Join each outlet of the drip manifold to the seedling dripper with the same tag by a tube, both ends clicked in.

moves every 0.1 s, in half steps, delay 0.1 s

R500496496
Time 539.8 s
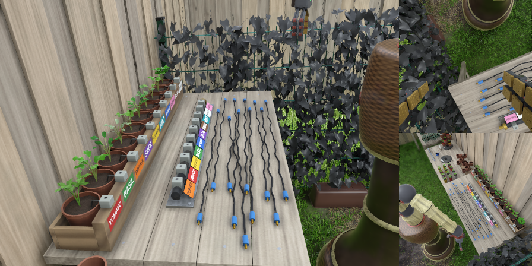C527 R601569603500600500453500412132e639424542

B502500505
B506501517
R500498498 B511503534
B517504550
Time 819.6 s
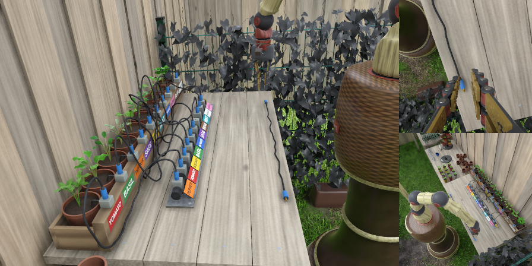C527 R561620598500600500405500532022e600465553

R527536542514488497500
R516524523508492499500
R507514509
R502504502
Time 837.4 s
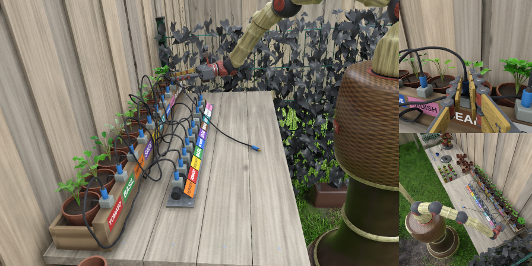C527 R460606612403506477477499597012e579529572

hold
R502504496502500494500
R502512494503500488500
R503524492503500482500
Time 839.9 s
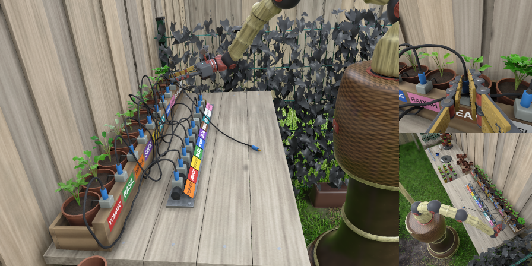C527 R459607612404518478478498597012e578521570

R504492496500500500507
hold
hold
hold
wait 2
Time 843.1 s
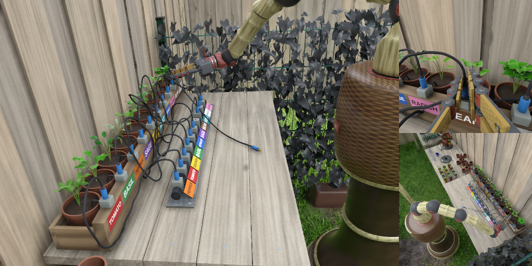C527 R459603612404519478477497597009e578521571

hold
hold
R509552487
hold
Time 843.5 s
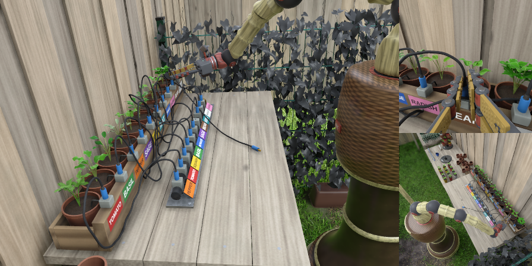C527 R459604612404519478477497597009e578522571

hold
R507526492498500494500
R504504496500500498500
R502494498500500500500
R502490498
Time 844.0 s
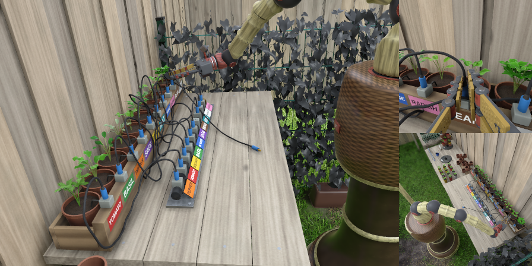C527 R460604612404518478477497597009e578521571

hold
R502494496
hold
hold
R502494496502500500513
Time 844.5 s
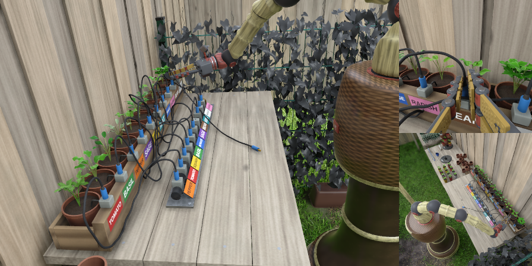C527 R460604612404518478477497597009e578520571

hold
hold
hold
hold
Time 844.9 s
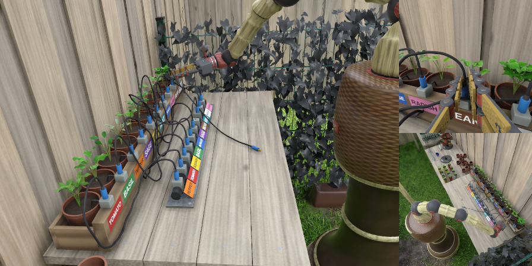C527 R460603612404518478477497597020e578519570

hold
R506494500
R514492501
R528482504
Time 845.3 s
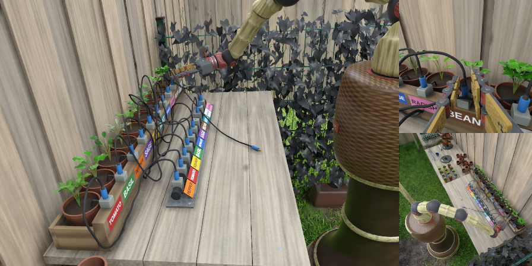C527 R461603613404518478477496597023e579519571

R544468505500500498500
R560456500501494492500
R571452487503484484500
R571458463510470471500
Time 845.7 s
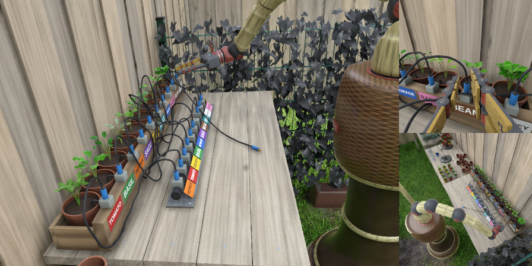C527 R472596613406523474473497596023e585506572

R566470436517454455500
R562478416526444446500
R563486406534438442500
R563488404542434443500
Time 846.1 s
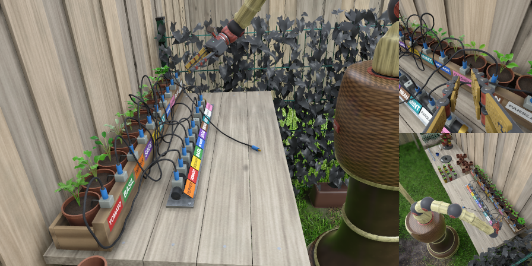C527 R485592597434558453440497580023e586488566

R563488404550434445500
R563488406553432455500
R560490408552430465500
R554496413548424477500
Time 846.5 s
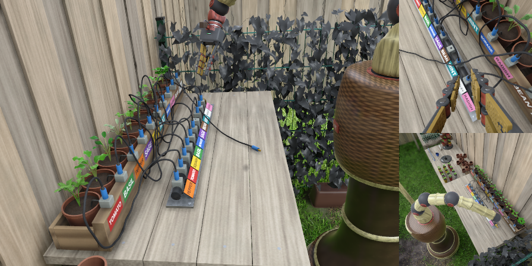C527 R498591578479589460410498543023e581471550

R548504417539416487500
R543512421526410494500
R541516423516404499500
R537518424510402501500
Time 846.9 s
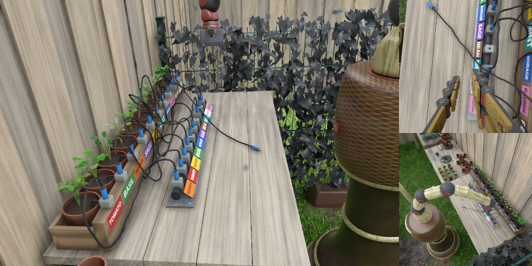C527 R507593562504597476402499481023e578465535

R537518424508402503500
R537518424508404503500
R537516424508404505500
R535516424506404506500
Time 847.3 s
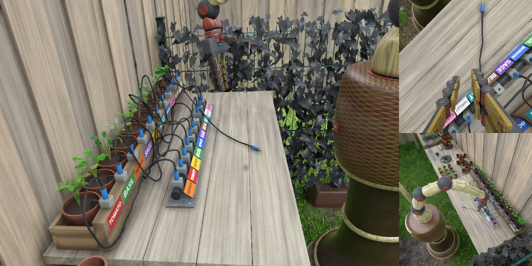C527 R514598546514598489438500421023e578461523

R535518426503404508500
R535518426501404508500
R535518426499404508500
R533518426497404508500
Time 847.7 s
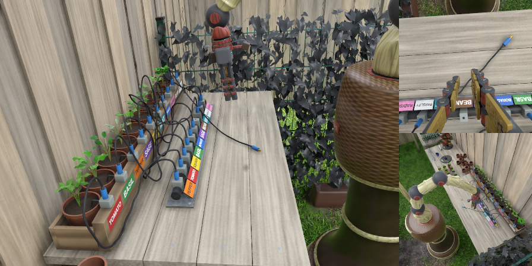C527 R521602530512599501504500400023e582456512

R533518428497404508500
R533520430495404508500
R532522436493404508500
R530526442492404505500
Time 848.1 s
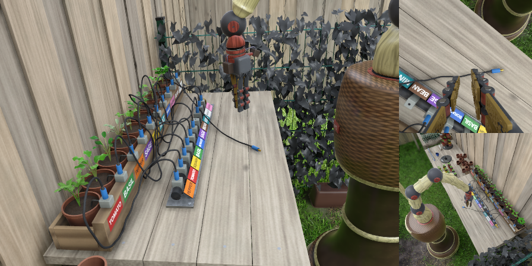C527 R527607515504600504568500427023e586454504

R527532450492404505500
R525536454492404503500
R525536456490404501500
R523536457490404501500
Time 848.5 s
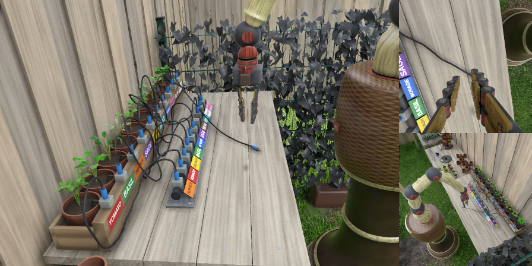C527 R532615505501600500599499488023e585456500

R525536460490406499500
R524536466492418499500
R518530473494436500500
R511524483496456500500
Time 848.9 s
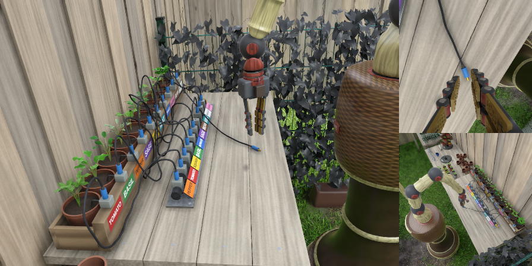C527 R537623497503600496589499545023e582461498

R507516490496476500500
R504508496498490500500
hold
hold
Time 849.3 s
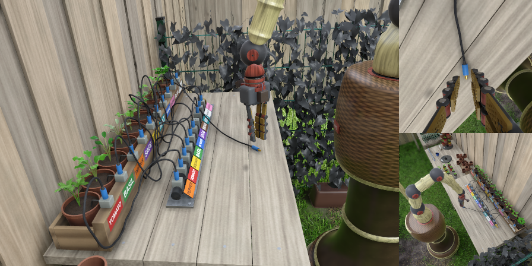C527 R537626496504600495583500555023e580463497

hold
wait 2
R502498506
R502500506
hold
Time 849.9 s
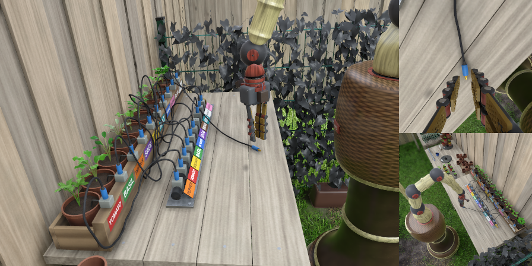C527 R537626496504600495584500555023e580463498

R502498502
R502496502
hold
R500502506500498500500
R497512510500494500500
R491524515500492500500
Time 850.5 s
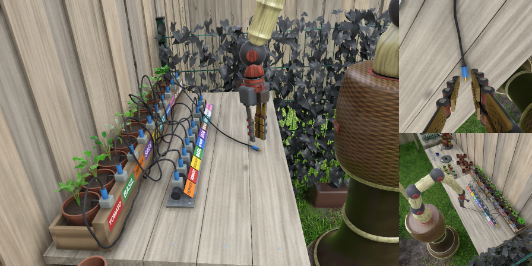C527 R537627497504600495583500556023e579464498

R487536519498492500500
R491538517498492500500
R495532512
R500518506
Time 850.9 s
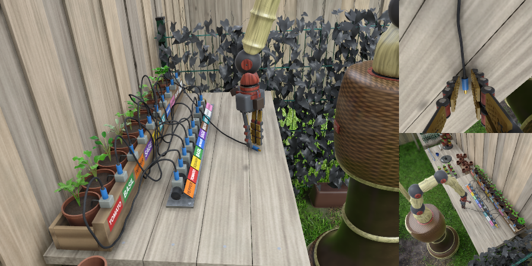C527 R534635500505600494579500561023e574471501

R502508502
R502502502
hold
hold
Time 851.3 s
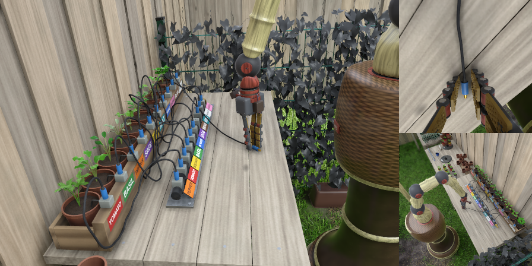C527 R534637500504600494580500561023e573472501

R502500500500500500478
hold
hold
hold
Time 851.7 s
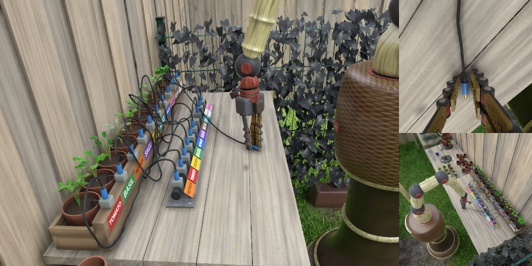C527 R534637500505600495580499561019e573472500

hold
hold
hold
hold
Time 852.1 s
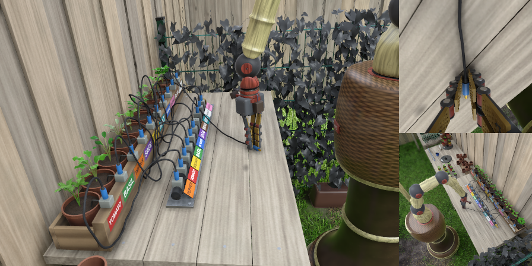C527 R534637500505600495580500561013e573472501

hold
hold
R502496502
R500488502
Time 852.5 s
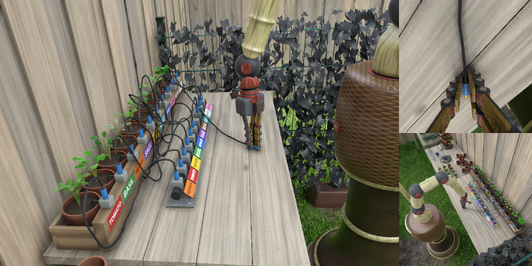C527 R534637500505600495580500561012e573472501

R500476504504500502500
R493460510511498509500
R487448515519496515500
R481448519525494520500
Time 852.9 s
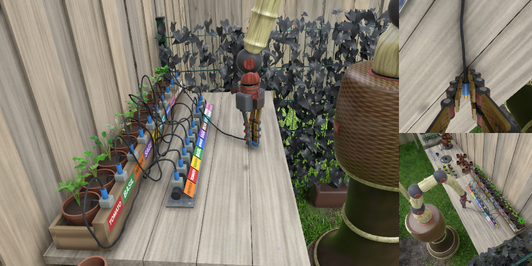C527 R532630502499600502579500562012e578466498

R479454521528494524500
R474460522532494526500
R474462524534494526500
R474462526534494528500
